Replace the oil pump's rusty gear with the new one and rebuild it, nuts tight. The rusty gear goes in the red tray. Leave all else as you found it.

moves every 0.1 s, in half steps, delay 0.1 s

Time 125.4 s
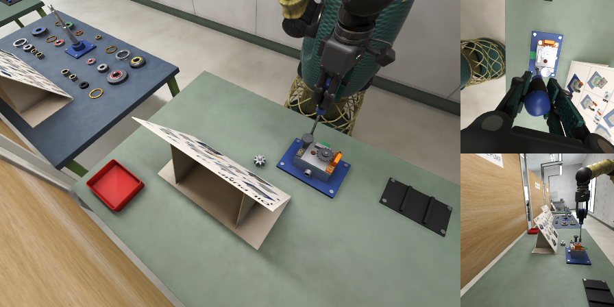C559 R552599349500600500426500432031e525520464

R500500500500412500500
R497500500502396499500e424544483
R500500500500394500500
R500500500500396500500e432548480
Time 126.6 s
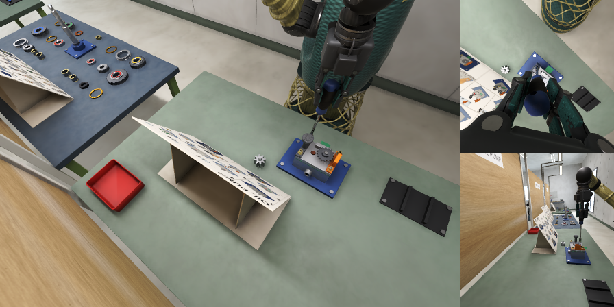C559 R552599349500600499599500484030e491545453

R500500500500396500500e471546477
R500500500500394500500
R500500500500394500500e475544476
R502500499500394500500
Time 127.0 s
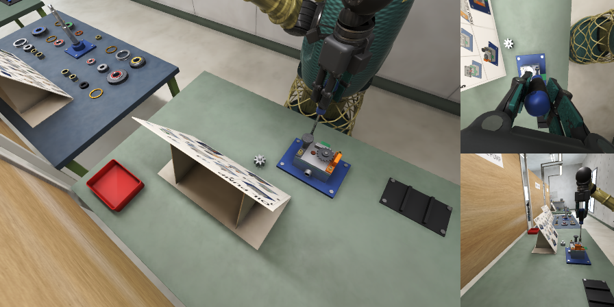C559 R552599349501600500581500559030e485555448

R502500499498394501500e480542475
R500500500498394501500
R500500500500394500500e482542478
R500500500500396500500
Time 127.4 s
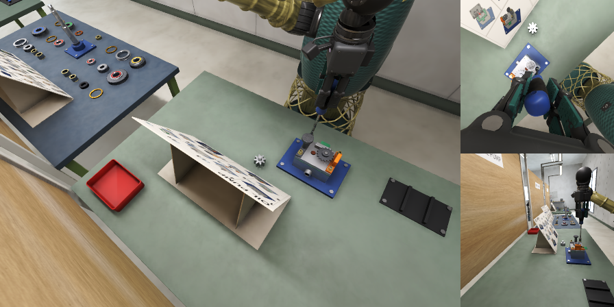C559 R552599349500600500514500599030e481564443

R502500499500394500500e488540479
R502500499500394500500e486544478
R500500500500394500500
R500500500500394500500e489538481
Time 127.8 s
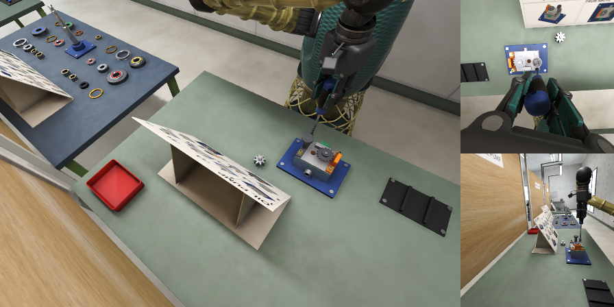C559 R552599349500600500439500579030e478573438

R501500502500396500500
R500500500500394500500e493536480
R500500500500394500500e495538479
R500500500500394500500
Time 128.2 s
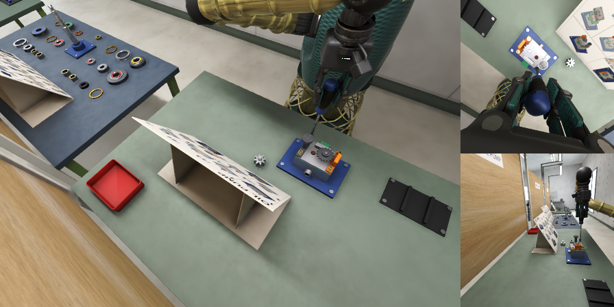C559 R552599349500600500401500511030e476580434

R500500500500406500500e499530481
R502500499498444501500
hold
R500498500498498501500
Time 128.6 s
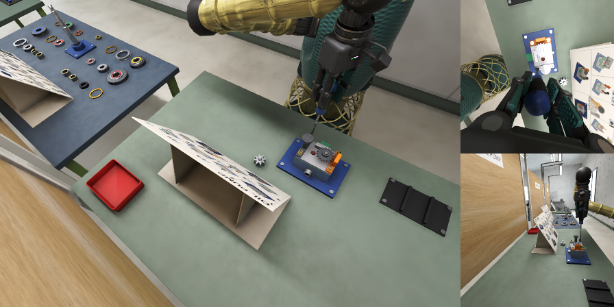C559 R552599349501600500409501458030e476587430

hold
hold
R502498499500506503500e503488505
R502494499500510503500e504474512
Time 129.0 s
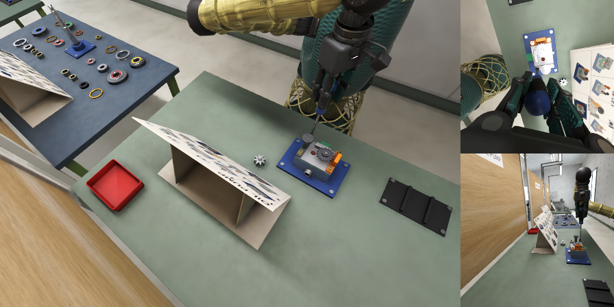C559 R552599349501600500409501458030e476587430

R503480500498508501500e508456519
R500462500498508501500e517434527
R502440496498526501500e527424527
R505426494500550500500e534430517
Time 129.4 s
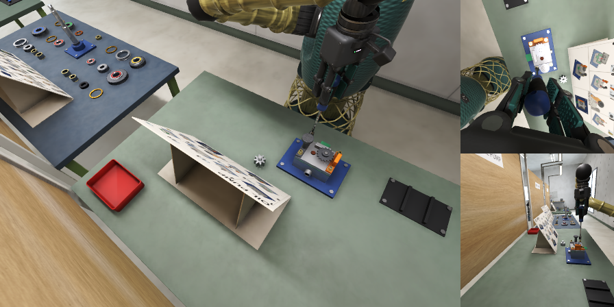C559 R552593349500600500406500466030e478577434

R506438488500574500500e533442511
R504462485500590500500e530452511
R505480487500598500500e525458511
R507490485498600501500e524462513
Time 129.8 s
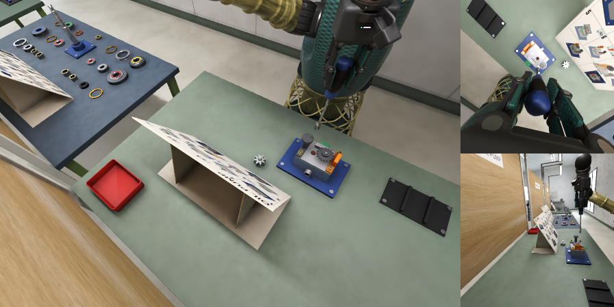C559 R553582346500600500403500524030e485564437

R508496484498598501500e524462513
R507500485500598500500e524464513
R507502485499600498500e524466513
R507502485497600500500e525466511
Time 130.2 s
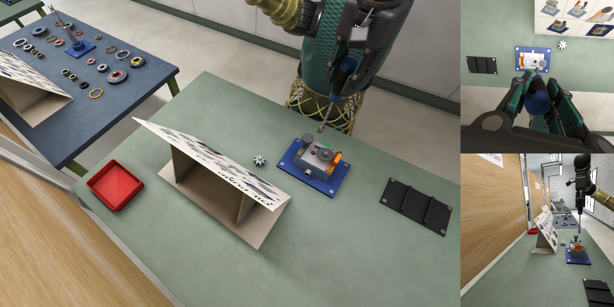C559 R554581343500600500446500584030e490556439

R507502485498598501500e527466510
R506502484500598500500e530464508
R506504484500600500500e533464508
R507504485500600500500e534464510
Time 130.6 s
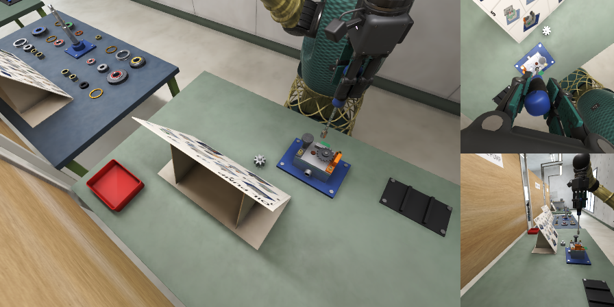C559 R556582339500600500517500599030e496549442

R505502487500598500500e537466510
R507500485500598500500e539466509
R507502485498600501500e540466508
R507504485498598501500
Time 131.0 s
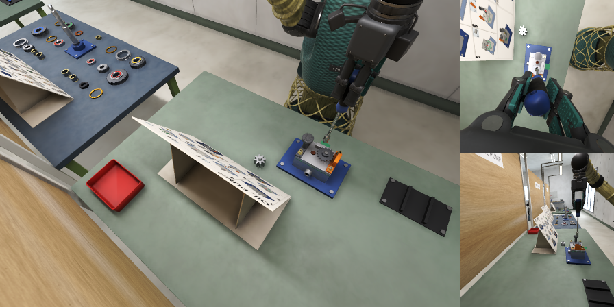C559 R557583336500600500580500560030e504541443

R507502485500598500500
R507502485500598500500e548468505
R505502487500594500500e543472506
R505502487500590500500e538478502
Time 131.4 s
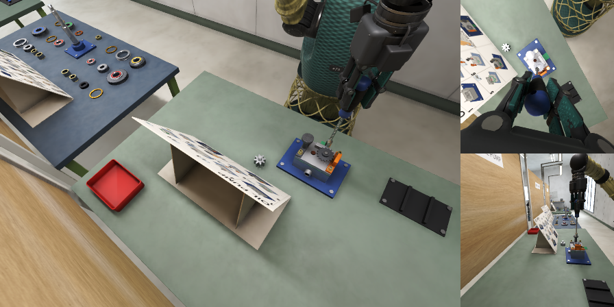C559 R558584333500600500600500491030e514534445

R505502487500590500500e536484499
R507504485498594501500e544480500
R507504485498598501500e554476503
R507502485500598500500e560474501
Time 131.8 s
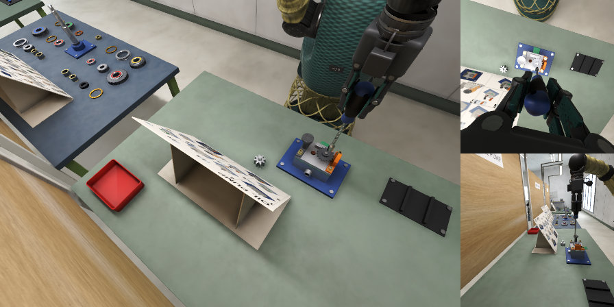C559 R559585330500600500570500429030e523529445

R507502485500598500500e563476499
R504504485500600500500e565478498
R505506487498600501500e566482497
R505508487500598503500e568484495
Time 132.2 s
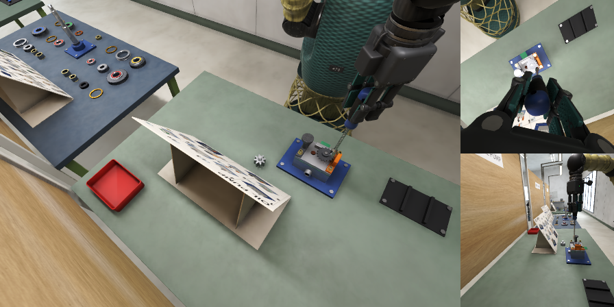C559 R560586326501600500502500400030e537524445

R507514485500598500500e569488490
R506522484500598500500e569490490
R503534488500582500500e558496488
R504544492498560501500e542500490
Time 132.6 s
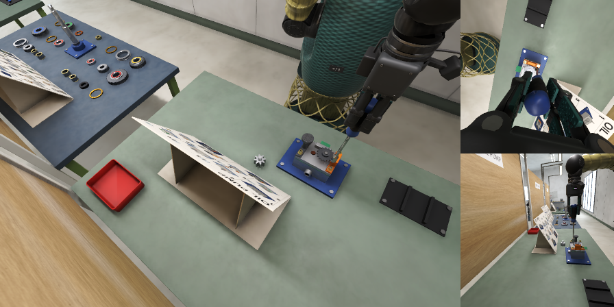C559 R562590323501600500435500424030e551522443

R502534496500534503500e523500494
Re508500497
hold
hold
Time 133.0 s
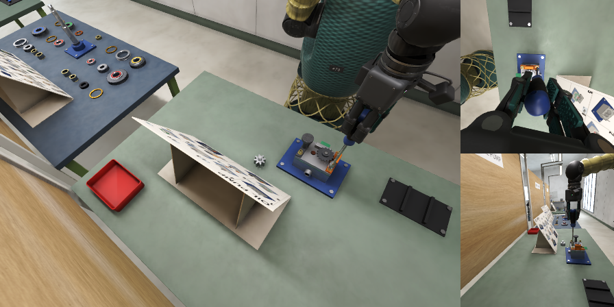C559 R562596322500600500420499439030e557522442

R501504502499500498500
R501508502
R500508503499500498500
R501506502
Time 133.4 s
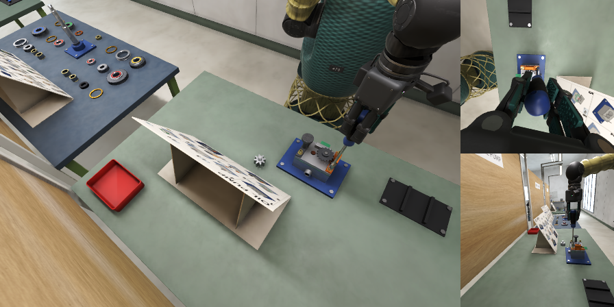C559 R562597323500600499420500439030e557522442

hold
R500502500
R500502500
hold
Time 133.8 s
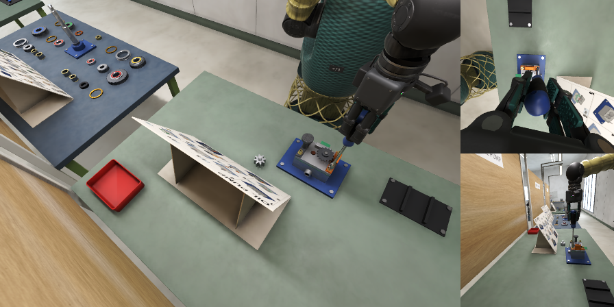C559 R562597323500600499420500439030e556522442

R500502500502502499500
R502502499502512499500
R500504500502522499500
R503504500500518500500
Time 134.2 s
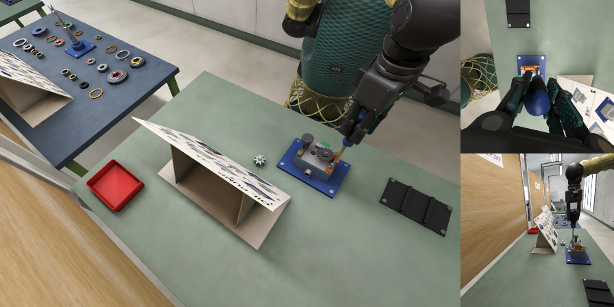C559 R562597323501600499417500444030e557522442

R503504500500508500500
hold
hold
R500504500500486497500
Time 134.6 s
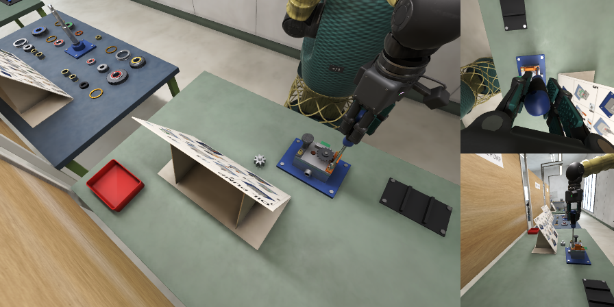C559 R562597323501600499414500449030e559521442

R500504500500470500500
R500502500500466500500
R500502500500468500500
R500502500500480500500
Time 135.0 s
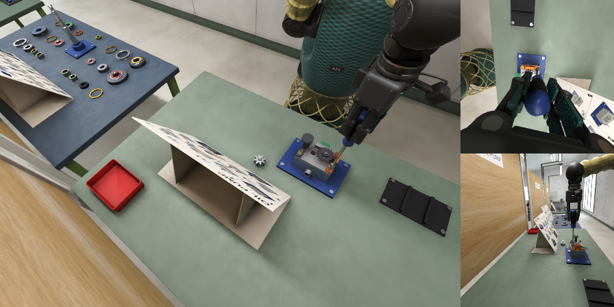C559 R562597323501600499425500433030e556522442

hold
R501498502500498500500
hold
R502500499500502500500
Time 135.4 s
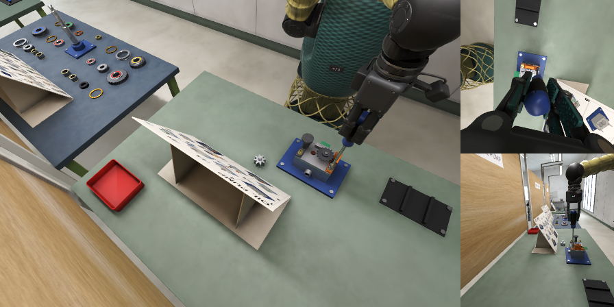C559 R562598323501600499430500429030e554522442

R502500499502508499500
R500500500502512499500
R501504502500510500500e498500501
R501508502
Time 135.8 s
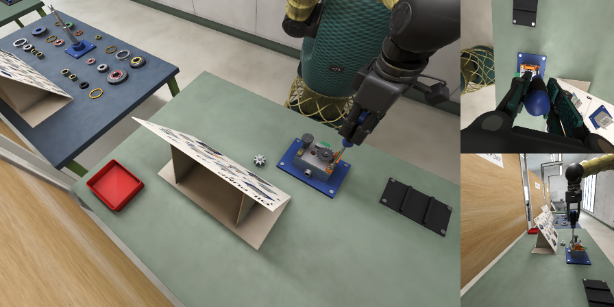C559 R562598323501600499426500433030e555522442

R500510500
hold
hold
hold
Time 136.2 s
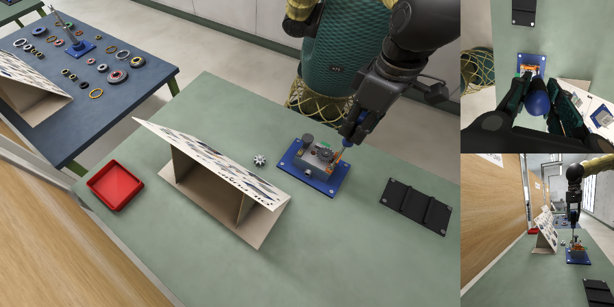C559 R562598323501600499425500434030e555522442

R500508500502506499500
R500508500502510499500
R502508499502508499500
hold
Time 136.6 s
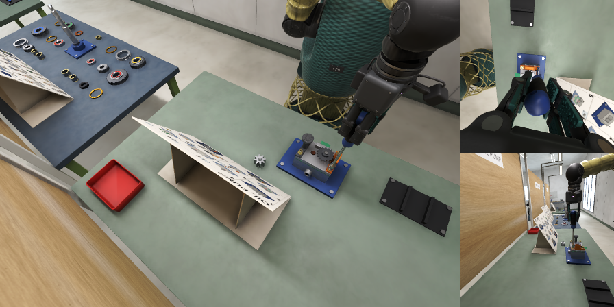C559 R562598323501600499423500437030e556522442

hold
hold
R500508500502490499500
R500508500502480499500
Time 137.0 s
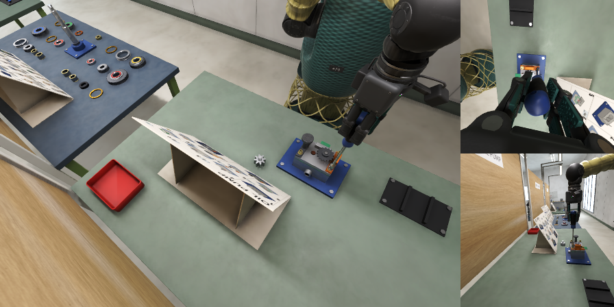C559 R562598323500600499423500436030e556522442

R500506500500486497500
hold
hold
hold
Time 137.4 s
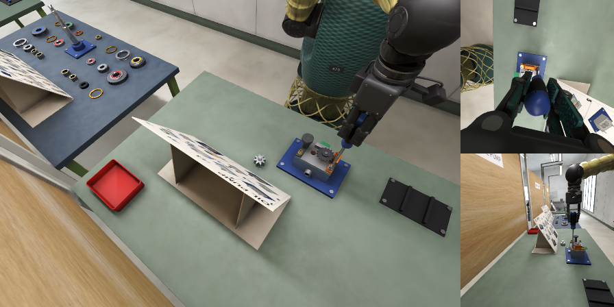C559 R562599323501600499428500430030e554522442

hold
R501500502500454500500
R501500502500410500500e432514497
R500500500500394497500
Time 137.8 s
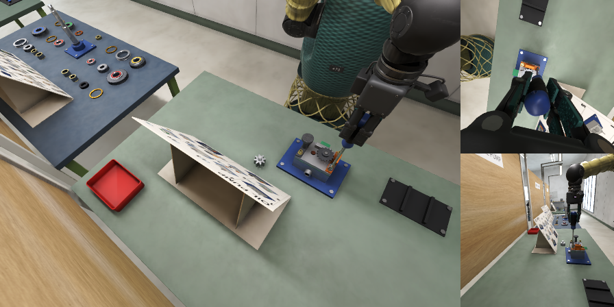C559 R562599323500600499446499416030e552523442

R497498500499392496500e417526491
R500498500500392497500
R503498500499392498500e429532490
R503498500499394498500
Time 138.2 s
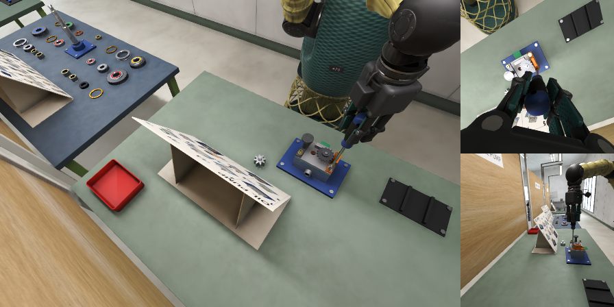C559 R562599323500600500524500403030e536528440

R500498500498394497500e432536487
R500500500499394496500
R500500500499394496500e440538484
R503500500498394497500e444540484
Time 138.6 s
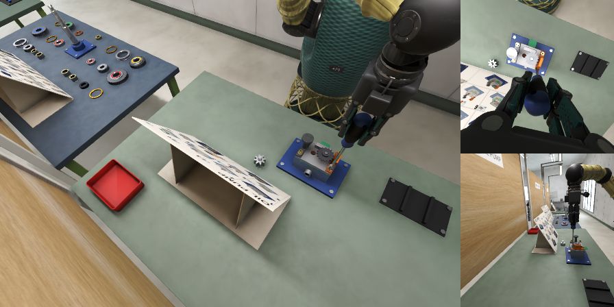C559 R562599323500600500587500450030e523535437

R503500500498394497500
R502500499498392497500e451542483
R502500499498392497500e453544482
R502500499498394497500e457544481
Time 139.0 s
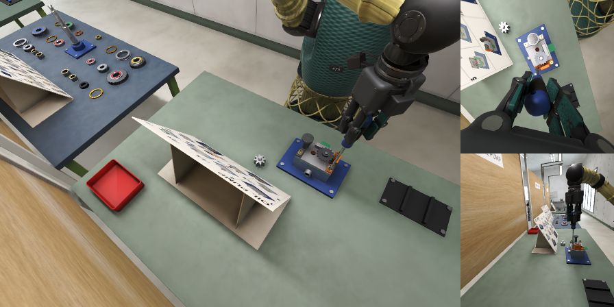C559 R562599323500600499596500528030e513543433

R501500502498394497500
R503500500499394498500e466542483
R502500499499392498500
R502500499499392498500e472542481
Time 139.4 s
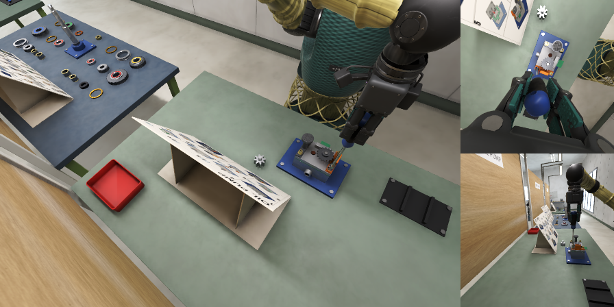C559 R562599323500600499546500589030e506551429

R500500500499394498500
R500500500498394497500e476538483
R502500499498394497500e476540483
R502500499496394498500e480538482
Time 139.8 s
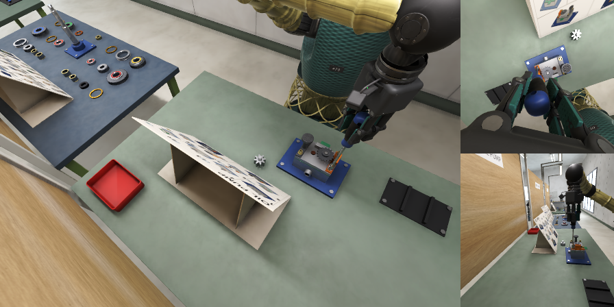C559 R562599323501600500468500595030e501559425

R503500500496394498500e481538484
R503500500496392498500
R502500499496392498500e484536484
R502500499498394497500
